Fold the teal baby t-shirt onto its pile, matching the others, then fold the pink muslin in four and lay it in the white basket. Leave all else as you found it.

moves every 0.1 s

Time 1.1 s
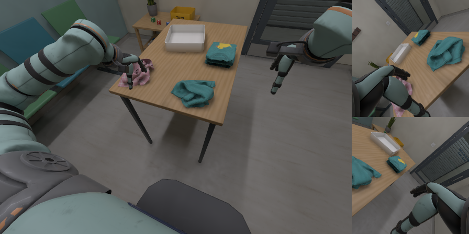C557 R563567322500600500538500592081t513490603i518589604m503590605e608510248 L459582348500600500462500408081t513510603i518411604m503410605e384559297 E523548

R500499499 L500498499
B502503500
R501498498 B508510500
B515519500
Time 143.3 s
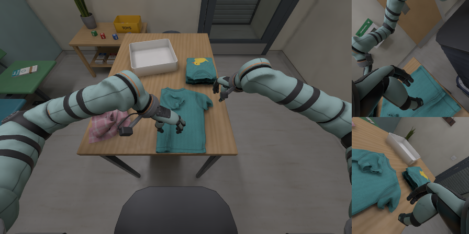C558 R544605343500600500475500597035t513516604i517563605m503563605e612571279 L495599300500600500400500497040t513487605i518434605m504435606e403577290 E500548

R500499499
R500499499500501500500
L501499500
hold
hold
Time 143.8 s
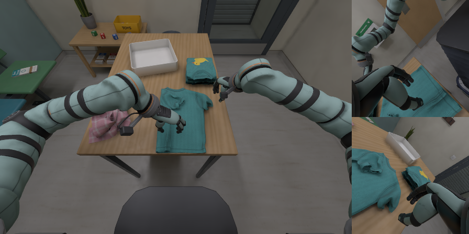C558 R544605343500600500475500597035t513516604i517563605m503563605e612571279 L495599300499600500400499497040t513487605i518434605m504435606e403577290 E500548

hold
R498501501500502500500 L515504495e515509504
R497504502500504500500 L530510492500501500500e529515509
R498506502500506500500 L536512492e534514510
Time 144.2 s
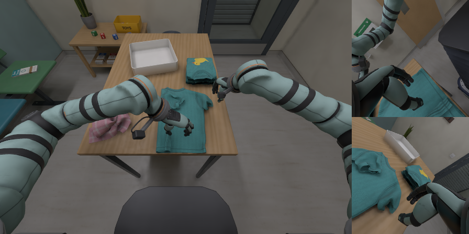C558 R543606344500600500480500598035t513516604i517563605m503563605e611571280 L503603298499600500400499498040t513487605i518434605m504435606e410580292 E500548

R498506502500506500500 L536511492e534513508
R496505502501506500500 L536510491501501499500
R496505502501506499500 L536511490501502499500
R496505502500505500500 L536511490
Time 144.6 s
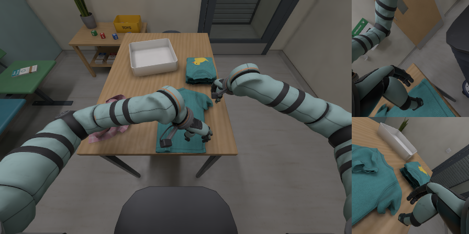C558 R542610345500600500488500599035t513516604i517563605m503563605e608574281 L519608294499600500400499500040t513487605i518434605m504435606e425585295 E500548

R497505502500505500500 L533512492
R498509501 L520513495
R498512500500501500500 L507513497
R497513499 L501513498
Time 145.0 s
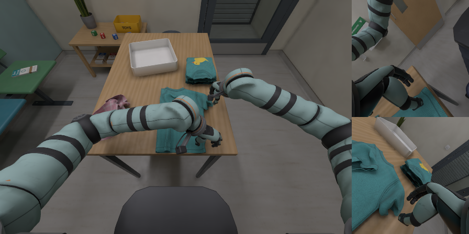C558 R541615346500600500492500600035t513516604i517563605m503563605e606576282 L527614293499600500400499500040t513487605i518434605m504435606e433589294 E500548

R497513498 L499513498
R499512499 L499512499500501500500e499511491
R500511499 L500511499e500510492
R500510498 L500510499
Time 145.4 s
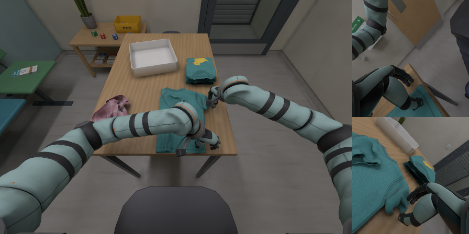C558 R541620346500600500492500600035t513516604i517563605m503563605e605580281 L527620293499600500400499501040t513487605i518434605m504435606e433593291 E500548

R499509499 L499509499
R499505499 L498505499
R499501499
hold
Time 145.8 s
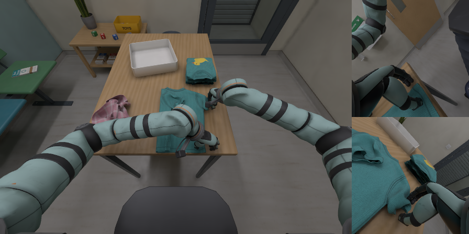C558 R541622346500600501492499600034t513516604i517562605m503563605e605581280 L527622293499600500400499501039t512486604i518434605m504435606e433595290 E500548

hold
Rt500504500i501496500m500495500 Lt501495500i500505500m500506500
hold
Rt500504500i500496500m500495500 Lm500506500
Rt500504500i500496500m500495500 Lt500495500i500504500m500506500
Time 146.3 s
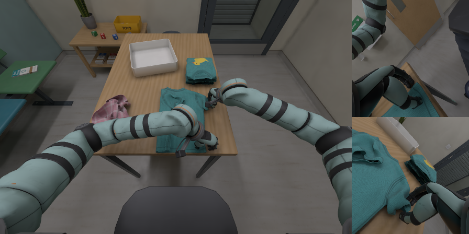C558 R541622346500600501492499600027t513519604i518560605m503558605e605581280 L527622293499600500400499501032t513484605i518439605m504440606e433595290 E500548

Rt500504500i500496500m500495500 Li500504500m500506500
Rt500504500i500495500m500495500 Lt500495500i500504500m500506500
Rt500504500i500495500m500495500 Lt500495500i500504500m500506500
Rt500504500i500495500m500495500 Lt500494500i500504500m500506500
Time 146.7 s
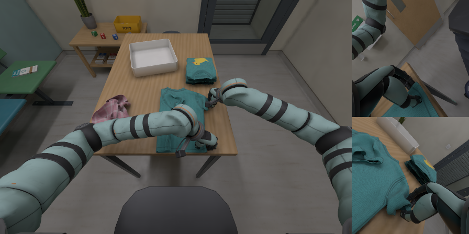C558 R541622346500600501492499600017t513524604i518556605m503552605e605581280 L527622293499600500400499501023t512481605i518444605m504448606e433595290 E500548

Rt500504500i500495500m500495500 Lt500494499i500504500m500506499
Rt500504500i500495500m500495500 Lt501494499i500504500m500506499
Rt500504500i500494500m500495500 Lt501494500i500504500m500506500
Rt500505500i500494500m500494500 Li500504500
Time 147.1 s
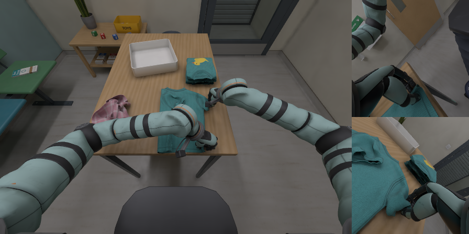C558 R541622346500600501492499600009t513528605i518552606m503547606e605581280 L527622293499600500400499501013t512477604i518448605m504455605e433595290 E500548

Rt500505500i500494500m500494500 Lt500495500i500505500m500505500
Rt499505500i500493500m500494500 Lt500494500i500505500m500505500
Rt499505500i500493500m500494500 Lt500493500i500505500m500505500
Rt499506500i500493499m500495499 Lt500493500i500505500
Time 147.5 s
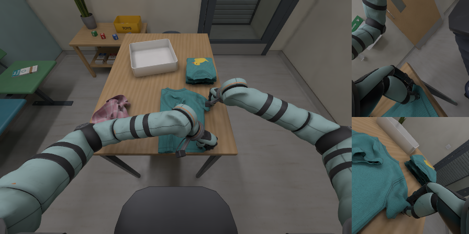C558 R541622346500600501492499600000t513531606i518546607m503541607e605581281 L527622293499600500400499501003t512473605i518454605m504460606e433595291 E500548

Rt500508499i500498498 Lt501492499i500505500
Rt500512496i499492497m501494497 Lt501498499i500505499
Rt502525489i498483492m501490494 Li500506498
Rt504536480i497476487m502486491 Lt501488497i499505498m500504498
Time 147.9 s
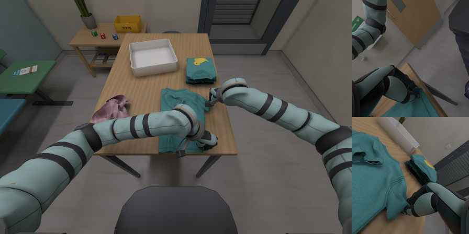C558 R541622346500600500492500600000t514532606i518542606m505541607e605581281 L527622293499600500400499501000t512473605i518459605m504461606e433594291 E500548

Rt505539477i497475485m501485490 Lt503474490i498512494m501509495
Lt505463481i497519489m501512492
Lt506462478i497522487m502513491
Lt505463479m503512492
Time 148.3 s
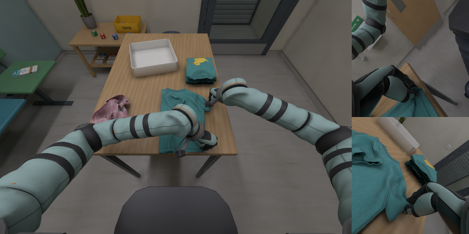C558 R541622346500600500492500600000t513533605i518542605m503540606e605581280 L527622293499600500400499501000t512469605i518459605m503462605e433595290 E500548

Rm502486492
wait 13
R502497501 L501498500
R504493504 L501496500
R505490505 L501494499
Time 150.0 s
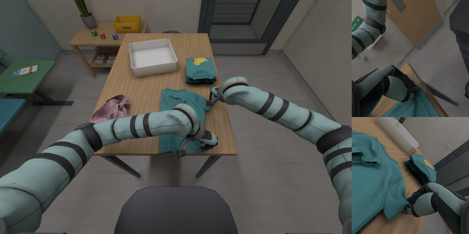C558 R542621347500600500492500600000t513533605i518542605m503539606e605580280 L527622293499600500400499501000t512469605i518458605m503462605e433594290 E500548

R504488504 L500493499
R501487504500500497500 L499493498
R498488504500500495500 L499494499
R496488505500500494500 L499494500
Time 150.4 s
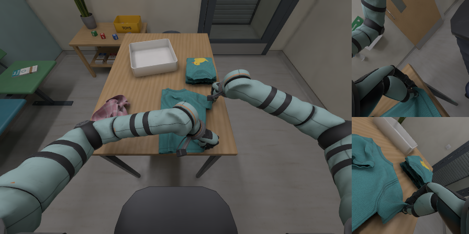C558 R543617349503600500492500600000t513533605i518542605m503539606e604577283 L527619293499600500400499501000t512469605i518458605m503462605e433593292 E500548

R496489505501500494500 L499495500
R497489504501500494500 L498495499
R497488504500500494500 L498494499
R496488504500500494500 L499494499
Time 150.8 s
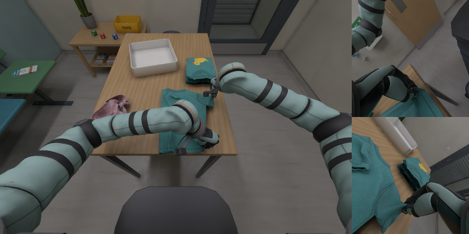C558 R542612351513599500492501600000t513533605i518542605m503539606e601575287 L527617293499600500400499501000t512469605i518458605m503462605e433592292 E500548

R496489504500500495500 L499495499
R498493502500500497500
hold
hold
hold
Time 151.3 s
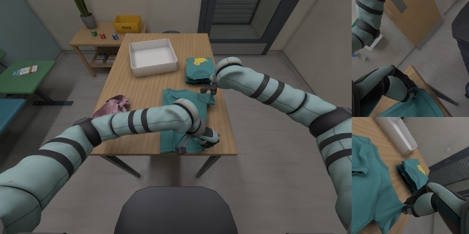C558 R541610353517599500492501600000t513533605i518542605m503539606e599573289 L527616293499600500400499501000t512469605i518458605m503462605e433591293 E500548

hold
hold
R494496500499499494500 L498498499
R489494500499497488500 L497497499
R487492500499497486500 L496496499
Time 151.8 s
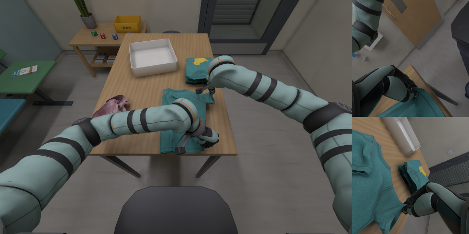C558 R539609353528596500490503599000t513533605i518542605m503539606e595572292 L526616293499600500400499501000t512469605i518458605m503462605e433591293 E500548

R487493499499497486500 L496496499
R487493499499496486500 L496496499
R487493499499496486500 L496497499
R484495499498496487500 L495497499
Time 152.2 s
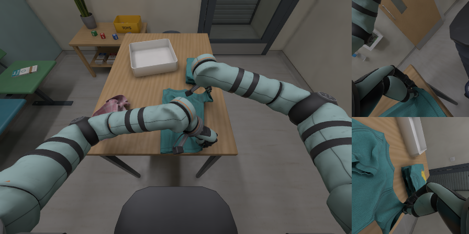C558 R535606353545589500486507599000t513533605i518542605m503539606e586569298 L525615293499600500400499501000t512469605i518458605m503462605e432590293 E500548

R481496499497495489500 L494497499
R481496499496495489500 L494497499
R481496499496495490500 L494497499
R481497499497495490500 L493497499
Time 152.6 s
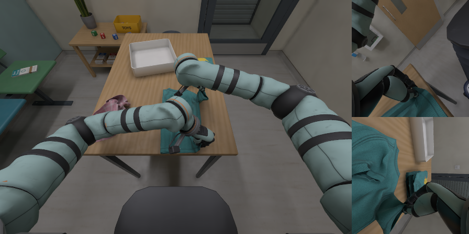C558 R527605353560580499481516597000t513533605i518542605m503539606e574567302 L522614293500600500400500501000t512469605i518458605m503462605e429590293 E500548

R481497499497495490500 L494498499
R482500498497496491500 L494499499
R484503498498497493500 L494500499
R484504498498498494500 L494501499
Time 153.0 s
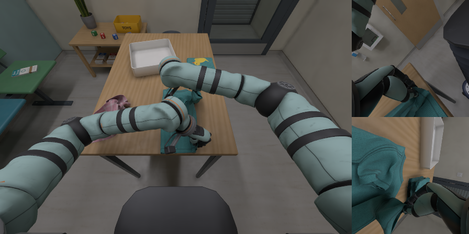C558 R519606353571571499477523595000t513533605i518542605m503539606e564566304 L519615293500600500400500501000t512469605i518458605m503462605e427590292 E500548

R484504498498498494500 L495501499
R485504498498498494500 L495501499
R485504498498498495500 L495502499
R485506498498497496500 L495502499
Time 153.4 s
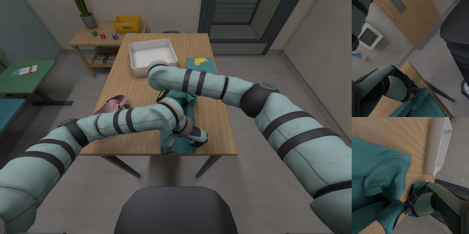C558 R512608353577564499477529593000t513533605i518542605m503539606e554567304 L517616293500600500400500501000t512469605i518458605m503462605e424590291 E500548

R485507498498497497500 L495503499
R485507498498498498500 L496503499
R485507498498498499500 L496503499
R488506498 L497502498
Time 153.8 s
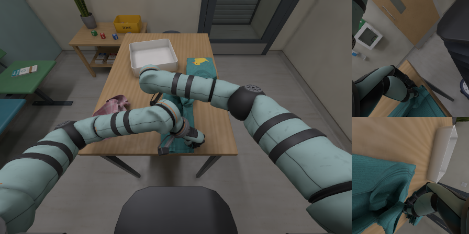C558 R506612353579562499475533591000t513533605i518542605m503539606e545568302 L515618293500600500400500501000t512469605i518458605m503462605e422591290 E500548

R491505499500499502500 L498502498
R493505499 L498502499
R494505498500500502500 L498502499
R497502499500500502500 Le499505496
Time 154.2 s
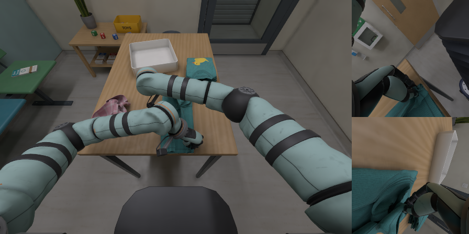C558 R503615353577564499474532591000t513533605i518542605m503539606e542569301 L514619293500600500400500501000t512469605i518458605m503462605e421592289 E500548

hold
hold
hold
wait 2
R501498498 L501498498
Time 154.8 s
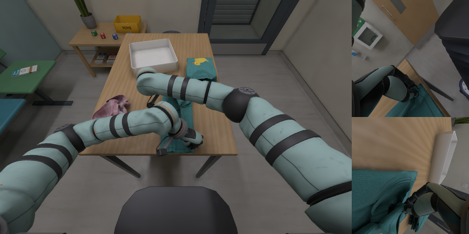C558 R503615353577564500474532591000t513533605i518542605m503539606e542569301 L514619293500600500400500501000t512469605i518458605m503462605e421593288 E500548

hold
L501499499
L501499499
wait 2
R503497498 L504497499
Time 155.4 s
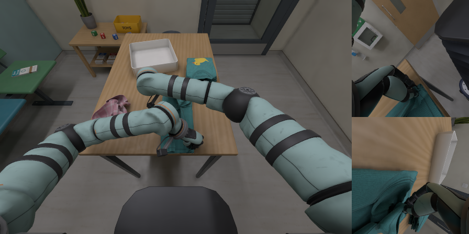C558 R503615353577564500474532591000t513533605i518542605m503539606e542569301 L514619292500600500400500501000t512469605i518458605m503462605e421593289 E500548

R504495498 L507495499
R505495499 L508495499
R505495499 L508495499
R504497499 L507497499
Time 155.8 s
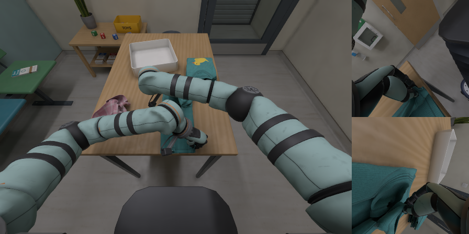C558 R505614353577564500474532591000t513533605i518542605m503539606e544569302 L518617293499600500400499501000t512469605i518458605m503462605e424592290 E500548

R504500499 L506500499
R504501498 L505501499
R504500498 L505501499
hold
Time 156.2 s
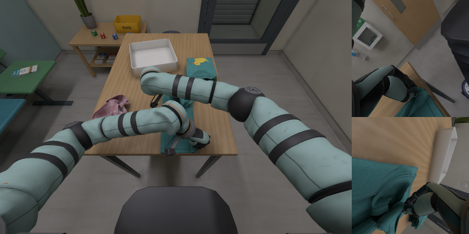C558 R506614353577564500474532591000t513533605i518542605m503539606e546569302 L520618292499600500400499501000t512469605i518458605m503462605e427592290 E500548

hold
hold
R499499499t505537478i496476486 L498499499t505464480
R499500499t503526487i498485492m501495495 L495500499t504474488i498513493m501504496
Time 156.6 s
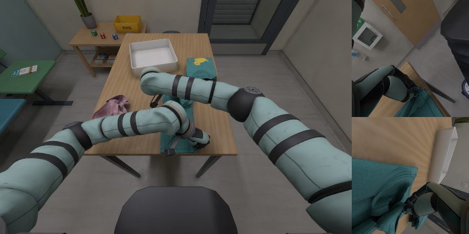C558 R506615353577564500474532591000t513533605i518542605m503539606e546569302 L519618293499600500400499501000t512469605i518458605m503462605e426593290 E500548

R498500498t500503497i499504499m500510499 L493500499t501496497i500495499m500488501
R498499498t499486500i500516501m500518500 L493499499t500512500i500482501m500480500
R498499499t500483500i500518500m501517500 L492499499t500516500i499482500m500481500
R499499499t500482500i500517499m501516499 L492499499t500517501i499484500m501486499
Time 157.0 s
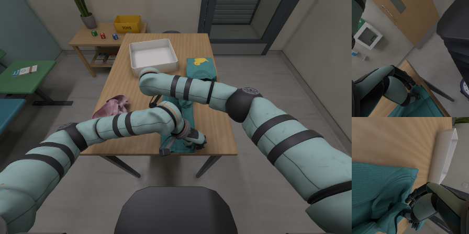C558 R505615353577564500474532591022t513522605i518557606m504556605e544569302 L515619293500600500400500501023t513478604i518442605m503443605e423593289 E500548

R499498499t500492499i500507499m500507499 L492498499t500508500i499494499m500494499
R498498498t500498500m500503500 L492497499t500502500i500499500m500498500
R497497498 L491497499t500499500
R497496499 L493497499
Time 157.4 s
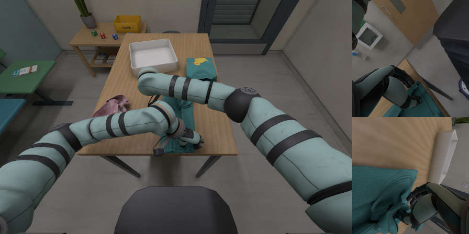C558 R503615353577564500474532591031t513518604i518561605m504561605e543569302 L512618293500600500400500501031t513483604i518439605m503439605e419592289 E500548

R498497499i500499500 L496498499
hold
hold
hold
hold
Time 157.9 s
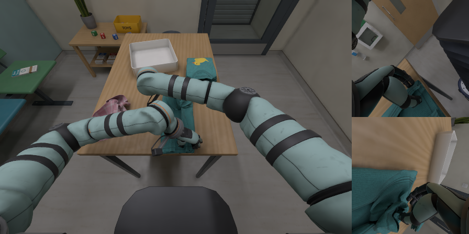C558 R503615353577564500474532591031t513518605i518561605m504561605e543569301 L511618293500600500400500501030t513482604i518439605m503439605e418592288 E500548

R498493498500500502500t500495500i500505500m500505500 L498492499t500505500i500495500m500495500
R495489498500500503500 L496486499
R493487499500500504500 L495484499m500496500
R493487499500500504500 L495484499
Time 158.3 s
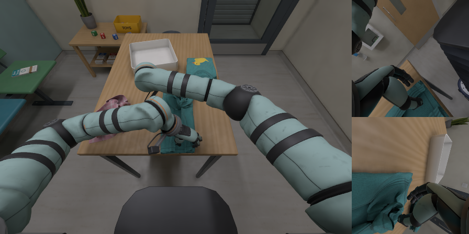C558 R500611353574568500472531591040t513513605i518565605m504566605e542567302 L509613293500600500400500501039t513486604i518435605m503434605e417588290 E500548

R494488498500500504500 L495484499
R496487498500499504500 L494484501500499500500e495493503
R508487496498496507500 L485486509500497500500
R521486494496493511500 L475487518500495500500
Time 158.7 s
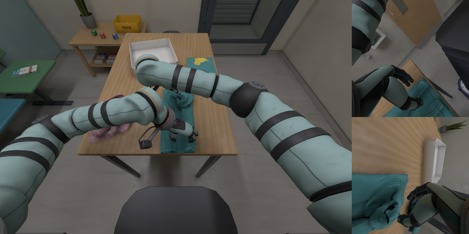C558 R500606352569573501468530590040t513513605i518566605m504566605e546566303 L505607294500600500400500499040t513487604i518434605m503434605e413584291 E500548

R528486493496492513500e552499504 L471488522500494500500
R529486493496491513500 L471489523500493500500
R529486492495491513500 L470489523500493501500
R529486492495491513500 L470488523500494501500
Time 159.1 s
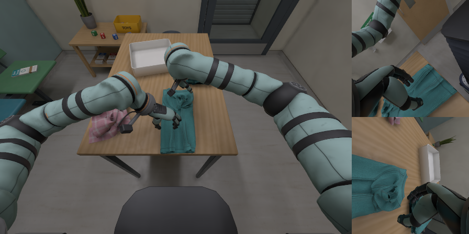C558 R511601350552585504450527582040t513513605i518566605m504566605e569566303 L492603305500600500401500489040t513487604i518434605m503434605e400578287 E500548

R528487493495491512500 L470488523500494500500
R528487494495492512500 L470488523500493500500e482491490
R529487494495492513500 L469488523500493501500e484491490
R529487493495491513500 L469489523500493501500
